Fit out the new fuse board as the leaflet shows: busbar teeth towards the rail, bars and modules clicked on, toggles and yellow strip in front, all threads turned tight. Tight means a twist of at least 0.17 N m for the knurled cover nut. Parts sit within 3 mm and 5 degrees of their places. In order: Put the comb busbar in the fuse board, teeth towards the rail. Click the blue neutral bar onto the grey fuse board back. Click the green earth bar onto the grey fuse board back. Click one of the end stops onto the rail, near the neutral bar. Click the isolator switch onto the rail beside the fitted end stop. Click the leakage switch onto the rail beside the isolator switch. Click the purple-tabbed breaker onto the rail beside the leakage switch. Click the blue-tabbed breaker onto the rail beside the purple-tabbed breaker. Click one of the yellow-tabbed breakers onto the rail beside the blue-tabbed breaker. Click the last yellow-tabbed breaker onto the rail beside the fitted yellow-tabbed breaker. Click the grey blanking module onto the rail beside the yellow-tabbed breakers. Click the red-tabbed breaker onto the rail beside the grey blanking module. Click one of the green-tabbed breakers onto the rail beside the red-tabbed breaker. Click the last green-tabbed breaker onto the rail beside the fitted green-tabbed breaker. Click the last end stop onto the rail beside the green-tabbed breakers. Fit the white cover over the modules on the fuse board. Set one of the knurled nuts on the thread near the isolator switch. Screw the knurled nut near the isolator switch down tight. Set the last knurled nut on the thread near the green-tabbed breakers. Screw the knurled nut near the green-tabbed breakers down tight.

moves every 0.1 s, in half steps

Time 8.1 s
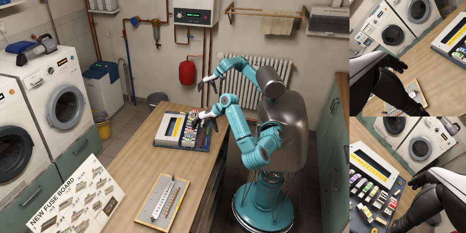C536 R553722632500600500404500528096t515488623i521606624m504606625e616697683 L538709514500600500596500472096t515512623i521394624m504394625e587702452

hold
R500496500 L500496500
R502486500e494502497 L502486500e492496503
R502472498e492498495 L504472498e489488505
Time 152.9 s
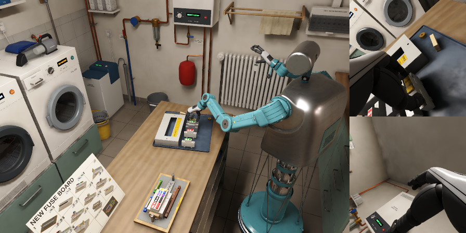C536 R639681682447522582460409499096t515488623i521606624m504606625e745712647 L528776624500600500598500481029t515484624i515423625m506457574e579732551

Li500505500
Lt500496500i500506500
Lt500494499i501508499
Lt502476494i503524493m500500498
Lt504460486i506538484m500500497
Lt505455482i507542480m499505493
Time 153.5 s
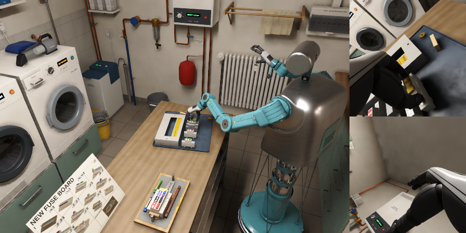C536 R638681682447522582460409499096t515488623i521606624m504606625e744712647 L528776624500600500598500481024t515481624i515428625m506457572e579732551

Lm499503492
Lm499502493
Lt504457483
hold
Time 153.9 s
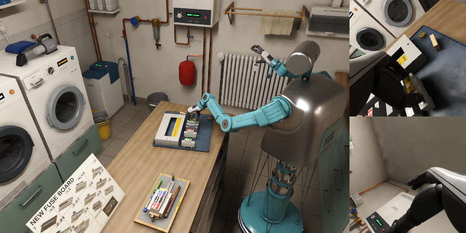C536 R639681682447522582460409499096t515488623i521606624m504606625e744712647 L528775624500600500598500481022t515480624i515428625m505460564e579732551

L500500500
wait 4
L500472500
L500440500
L500412500
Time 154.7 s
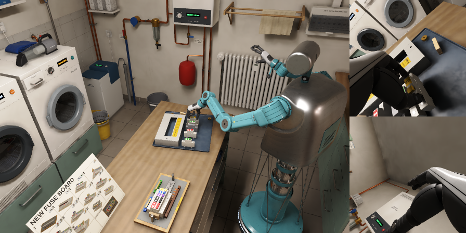C536 R638681682447522582460409499096t515488623i521606624m504606625e744712647 L528769624500600500598500481022t515480624i515428625m505460564e579731551

L496404496
L483412476500502500500
L465434448e456490463
L449460418500502500500e449500436
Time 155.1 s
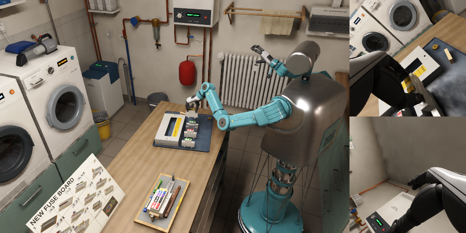C536 R639681682447522582460409499096t515488623i521606624m504606625e745712647 L525752619500600500598500481022t515480624i515428625m505460564e573728548

L437480399498504498500
L435492390498504498500
L440494389500504500500
L444494385500504500500
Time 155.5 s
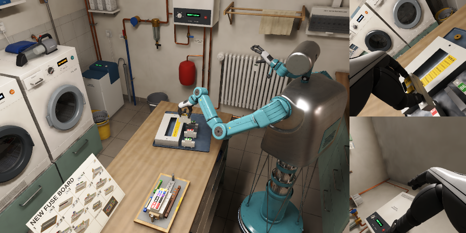C536 R638681682447522582460409499096t515488623i521606624m504606625e745712647 L511749596500600500597500478022t515480624i515428625m505460564e564730530

L444496383500504500500
L449496382500504500500
L452498382498504500500
L457498381498504500500
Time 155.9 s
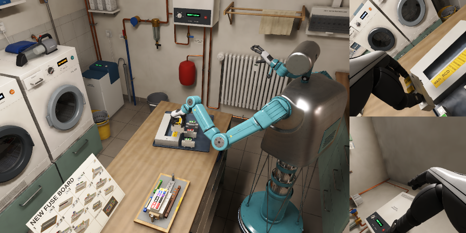C536 R638681682447522582460409499096t515488623i521606624m504606625e745712647 L500748571500600500597500474022t515480624i515428625m505460564e561731510

L459498379
L463498377500504500500
L467500376500504500500
L471500376500504500500
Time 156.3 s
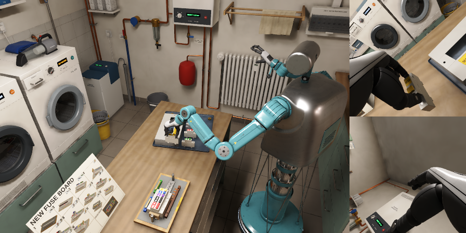C536 R638681682447522582460409499096t515488623i521606624m504606625e745712647 L492748544500600500596500472022t515480624i515428625m505460564e563729491

L473500376
L477502375498504500500
L482504373498504500500
L486504372500504500500
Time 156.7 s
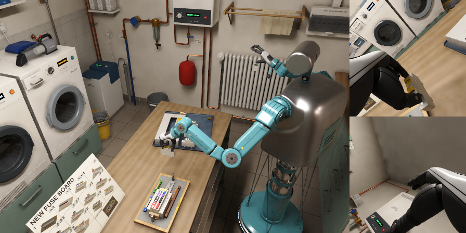C536 R638681682447522582460409499096t515488623i521606624m504606625e745712647 L487748517500600500595500469022t515480624i515428625m505460564e568727476

L488504372
L492504372498502500500
L494504375498504500500
L497504383498504500500
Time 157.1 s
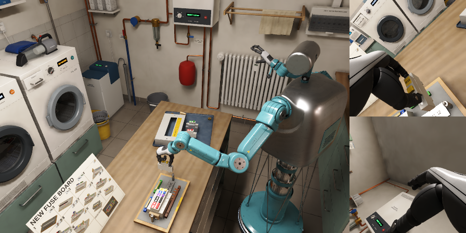C536 R638681682447522582460409499096t515488623i521606624m504606625e745712647 L485749490500600500594500466022t515480624i515428625m505460564e573725468

L502504394
L503504414498502500500
L503504438
L501502468
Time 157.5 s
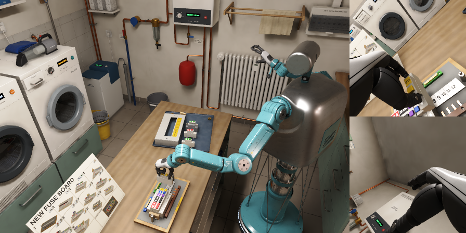C536 R639681682447522582460409499096t515488623i521606624m504606625e745712647 L485750471500600500593500464022t515480624i515428625m505460564e574723464

L499500490
hold
hold
L502522502500502500500
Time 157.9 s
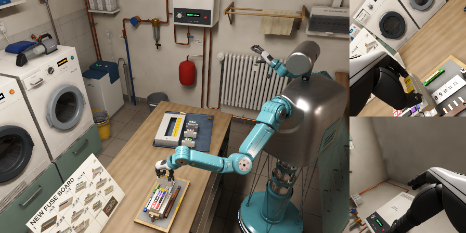C536 R638681682447522582460409499096t515488623i521606624m504606625e744712647 L485750470500600500593500464022t515480624i515428625m505460564e574722464

L502548504
L502568502
L500572500
L500560500
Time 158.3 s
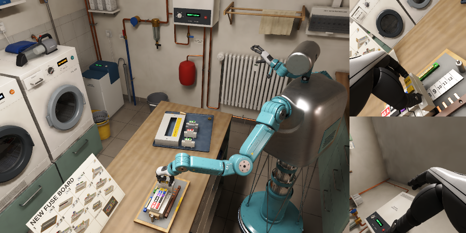C536 R638681682447522582460409499096t515488623i521606624m504606625e744712647 L485763470501600500593499463022t515480624i515428625m505460564e576727466

L500538500
L500518502
L500506502
L500500500
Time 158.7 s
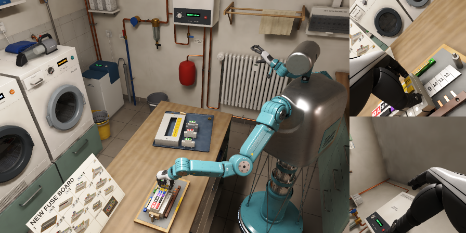C536 R638681682447522582460409499096t515488623i521606624m504606625e744712647 L485769470501600500593499463022t515480624i515428625m505460564e576728467

hold
hold
L498500498502500498500
L499502494
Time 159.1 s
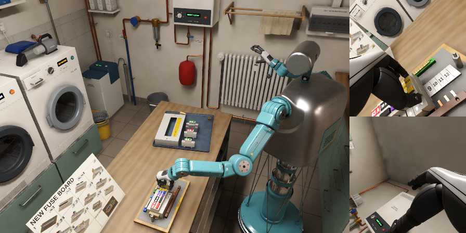C536 R639681682447522582460409499096t515488623i521606624m504606625e744712647 L485769470501600501593499463022t515480624i515428625m505460564e576728467

L498506496
L500512498
L500514500
L500516500
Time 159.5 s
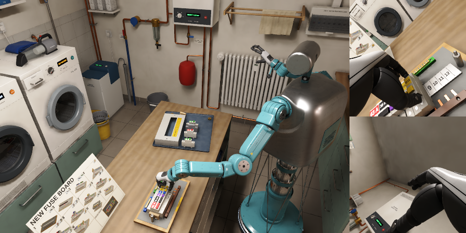C536 R639681682447522582460409499096t515488623i521606624m504606625e744712647 L485770469501600501593500463022t515481624i515428625m505460564e576728467

L502520500
L502522500
L502522498
L502522498
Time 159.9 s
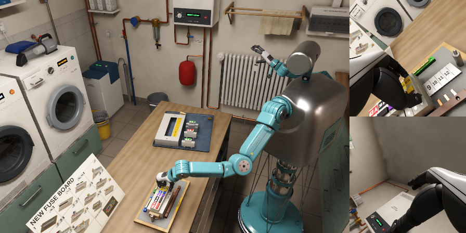C536 R639681682447522582460408499096t515488623i521606624m504606625e744712647 L485771469500600501593500463022t515481624i515429625m505460564e576728467

hold
hold
L502508500
L502502498
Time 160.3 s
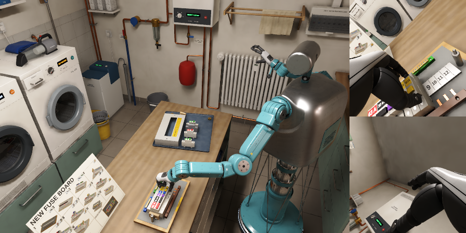C536 R639681682447522582460409499096t515488623i521606624m504606625e744712647 L485771469501600501593499463022t515481624i515428625m505460564e576728467

L500500498
hold
L502500500
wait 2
Lt503466489i505532487
L500498498t501488498i502512498
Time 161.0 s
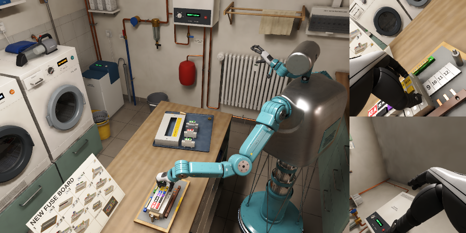C536 R638681682447522582460409499096t515488623i521606624m504606625e744712647 L485771469501600501593499463022t515481624i515428625m505460564e576728467

Lt500501500i500499500
L500492500t500502500
L502466500t500502500i500499500
L502438504t500502500i500499500
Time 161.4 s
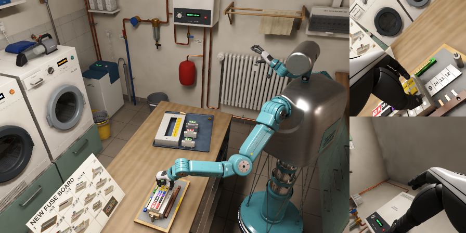C536 R638681682447522582460409499096t515488623i521606624m504606625e745712647 L485767469501600501593499463026t516483624i515425625m505460564e576727467

L507432529500498500500t500506500i500496500m500500502
L516442558500496500500t500507500i500492500m501499505
L525464587t500505500i500494500m501499506
L532482608500498500500t500501500m501499505
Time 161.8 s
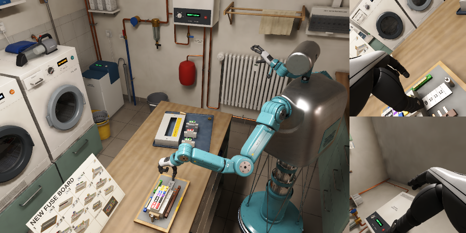C536 R639681682447522582460409499096t515488623i521606624m504606625e744712647 L489756483501600500594499465036t515490624i515419625m506459569e577728466

L533492618500496500500m500498505
L535498621502496500500m500498504
L535500621502496498500m500498503
L533500620502496498500m500499502
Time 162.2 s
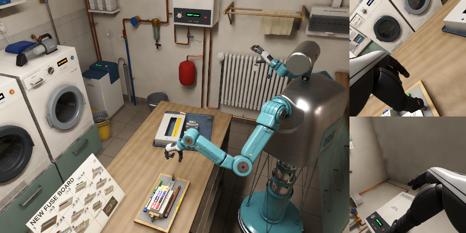C536 R639681682447522582460409499096t515488623i521606624m504606625e744712647 L496755509501600500595499469036t516489624i515419625m506457573e579734471

L533500618502496500500
L533500618500496500500
L535502619500496500500
L535502619502496500500
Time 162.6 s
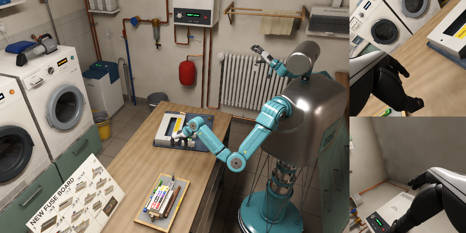C536 R639681682447522582460409499096t515488623i521606624m504606625e744712647 L504756535500600500596500472036t516489624i515419625m506457574e576738481

L533504618502496500500
L533504620
L533504620500496500500
L535506619
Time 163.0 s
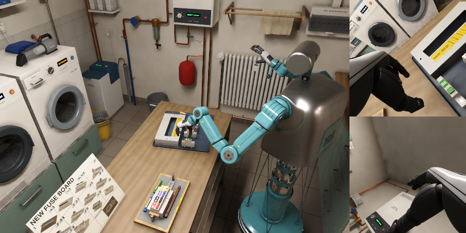C536 R638681682447522582460409499096t515488623i521606624m504606625e744712647 L511756561500600500597500475036t516489624i515419625m506457574e572740498

L535506619500496500500
L533506618502496500500
L533508618502496500500
L534510616500496500500
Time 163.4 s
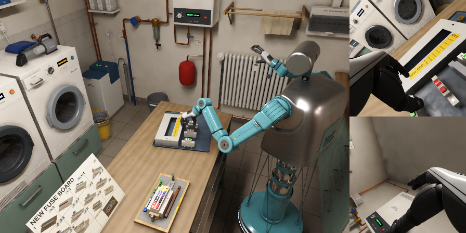C536 R638681682447522582460409499096t515488623i521606624m504606625e744712647 L519758586501600500598500478036t516489624i515419625m506457574e572741519

L532508610500496500500
L529508600
L524506579502498500500
L518504558
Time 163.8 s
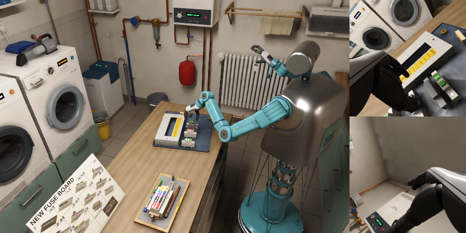C536 R639681682447522582460409499096t515488623i521606624m504606625e744712647 L525759606501600500598499481036t516489624i515419625m506457574e575738536

L511502531
hold
L500502500500500500500
hold
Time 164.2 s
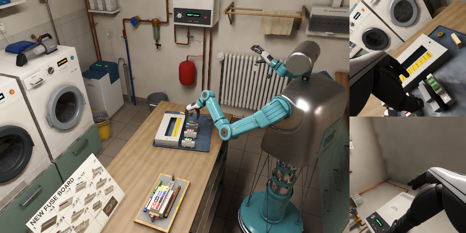C536 R638681682447522582460409499096t515488623i521606624m504606625e744712647 L526760608501600500598500481036t516489624i515419625m506457574e576737540

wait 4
L498502500
hold
hold
hold
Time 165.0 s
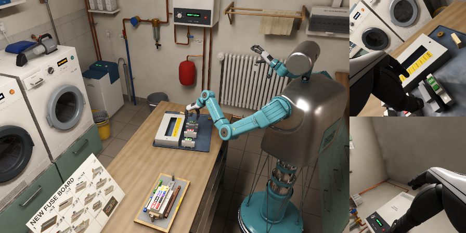C536 R639681682447522582460409499096t515488623i521606624m504606625e744712647 L525760608501600501598500481036t516489624i515419625m506457574e576737540

L500520500i500499500
L500542500500498502500
L502558500
L500560500
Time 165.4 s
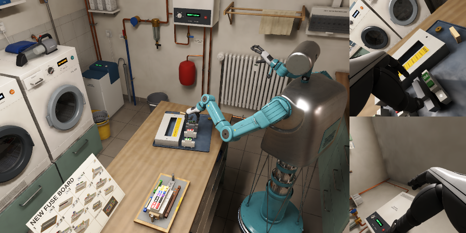C536 R639681682447522582460409499096t515488623i521606624m504606625e744712647 L526769608500600500598500482037t516489624i515418625m506457574e578739538

L500550500
L500534500500500500500
L500518500
hold
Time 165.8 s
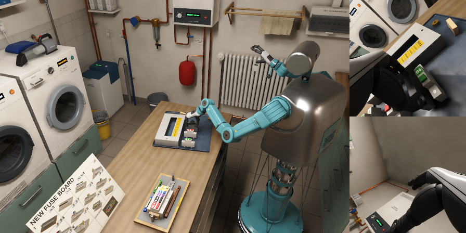C536 R639681682447522582460409499096t515488623i521606624m504606625e744712647 L526776608500600500598500482037t516489624i515418625m506457574e580741538

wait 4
L500498502
hold
hold
hold
Lt500495500i500505500
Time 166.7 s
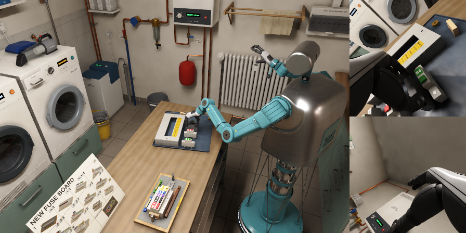C536 R639681682447522582460409499096t515488623i521606624m504606625e744712647 L525775609500600500598500482036t516489624i515418625m506457574e580740538

L500502500
Li500505500
Lt500496500i500505500
Lt500496500i500504500
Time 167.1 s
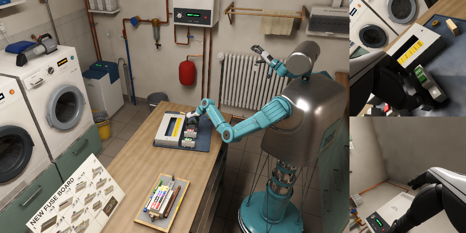C536 R639681682447522582460409499096t515488623i521606624m504606625e744712647 L525776609500600500598500482028t516483625i515424625m506457574e580741538

Li500504500
Lt499500500i500501500
Lt501483497i502516497m500500498
Lt502467490i504532490m500500497
Lt504455482i506542481m500500497
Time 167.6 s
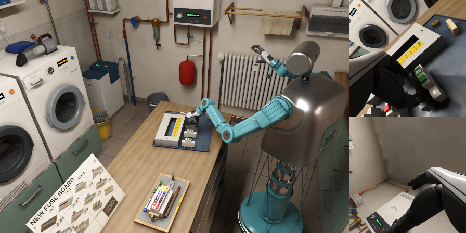C536 R639681682447522582460409499096t515488623i521606624m504606625e744712647 L525776609500600500598500482024t515481624i515427625m506457573e580741538

Lm499504493
Lm499503492
Lt505458483
Lt505459483
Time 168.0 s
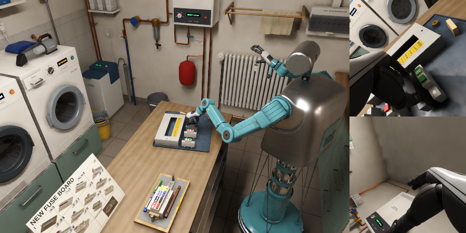C536 R639681682447522582460409499096t515488623i521606624m504606625e744712647 L525776609500600500598500482021t515479624i516427625m505459565e580741538

hold
hold
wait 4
L500470500
L500438500e481486504
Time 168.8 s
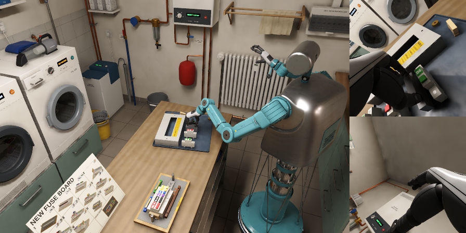C536 R638681682447522582460409499096t515488623i521606624m504606625e744712647 L526773609500600500598500482021t515479624i516427625m505460564e579740538

L500414500
L496404496
L483414476498502498500
L465434452498504498500
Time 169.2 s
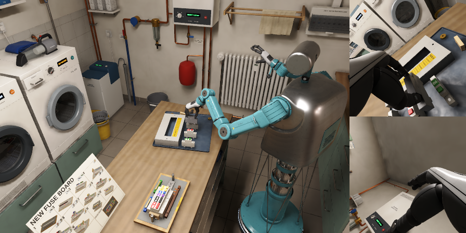C536 R639681682447522582460409499096t515488623i521606624m504606625e744712647 L524755607500600500598500481021t515479624i516427625m505460564e574735539

L448460426500504500500
L438480407500504500500
L435490396
L437492393500504500500
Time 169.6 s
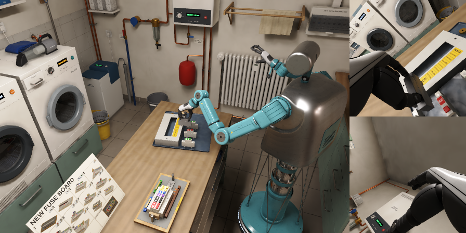C536 R638681682447522582460409499096t515488623i521606624m504606625e745712647 L511749588500600500598500478021t515479624i516427625m505460564e567735527

L441496391500504500500
L446496389498504500500
L450496388498504500500e487490414
L454498386500504500500
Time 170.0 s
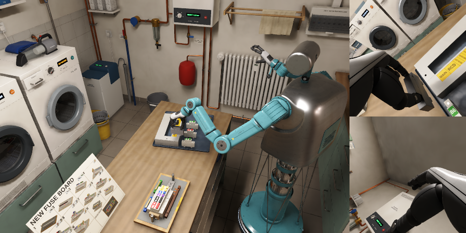C536 R638681682447522582460409499096t515488623i521606624m504606625e745712647 L499748564500600500597500475021t515479624i516427625m505460564e564734509

L458498385500504500500
L462500383500504500500
L467500382500504500500
L471500380500504500500
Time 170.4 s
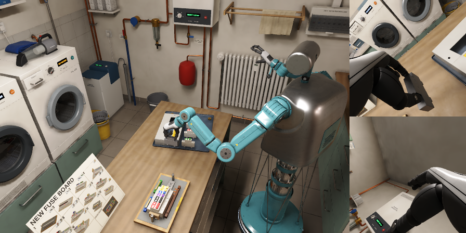C536 R638681682447522582460409499096t515488623i521606624m504606625e745712647 L491748539500600500596500472021t515479624i516427625m505460564e565732492

L475500381498504500500
L479502379498504500500
L485504378500504500500
L489504378500504500500
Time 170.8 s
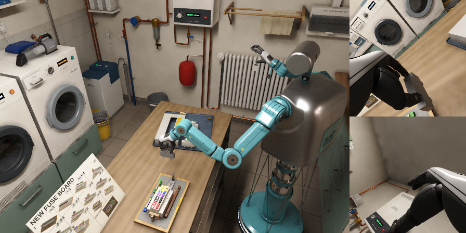C536 R638681682447522582460409499096t515488623i521606624m504606625e745712647 L486748513500600500595500468021t515479624i516427625m505460564e569730479

L493504379498504500500
L495506379498504500500
L500506385498504500500
L503506398
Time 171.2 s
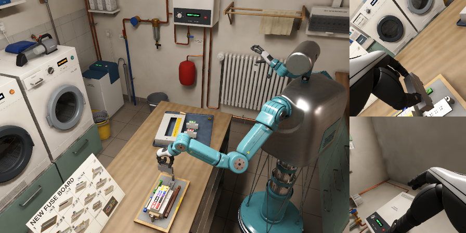C536 R638681682447522582460409499096t515488623i521606624m504606625e745712647 L485749487500600500594500465021t515479624i516427625m505460564e573728470

L505504418498502500500
L505504440
L501502468
L501500490500500500500
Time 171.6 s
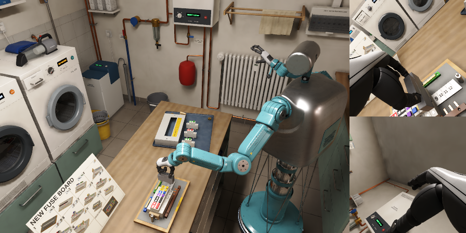C536 R639681682447522582460409499096t515488623i521606624m504606625e745712647 L486750474500600500593500464021t515479624i516427625m505460564e574726467

hold
hold
hold
hold
L502526502500496502500
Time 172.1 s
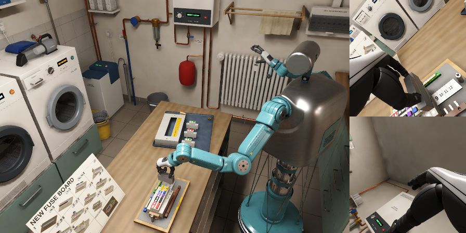C536 R638681682447522582460409499096t515488623i521606624m504606625e744712647 L486750474500600500593500464021t515479624i516427625m505460564e574726467

L506552503502492502500
L506570503
L502574502
L500562500
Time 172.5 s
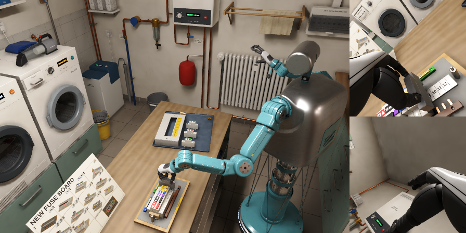C536 R639681682447522582460409499096t515488623i521606624m504606625e744712647 L487763474499600501594501467021t515479624i516427625m505460564e578732469

L500542500
L500520500
hold
hold
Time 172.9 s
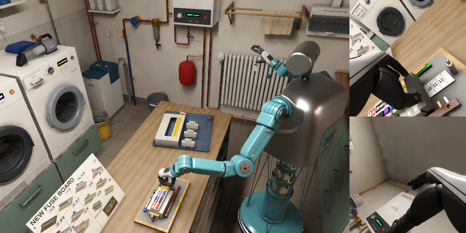C536 R639681682447522582460409499096t515488623i521606624m504606625e744712647 L487769474499600501594501467021t515479624i516427625m505460564e579733470

hold
L500502496500498500500
L501504494
L500508496
L500510498
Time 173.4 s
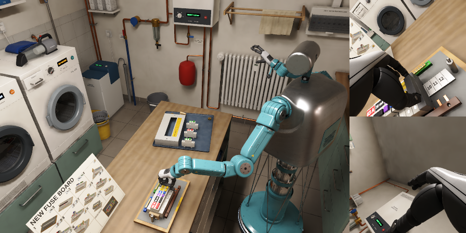C536 R639681682447522582460409499096t515488623i521606624m504606625e744712647 L487770474499600501595501468021t515479624i516426625m505460564e579733470

L500514500
L500518500
L502520500
L502522500
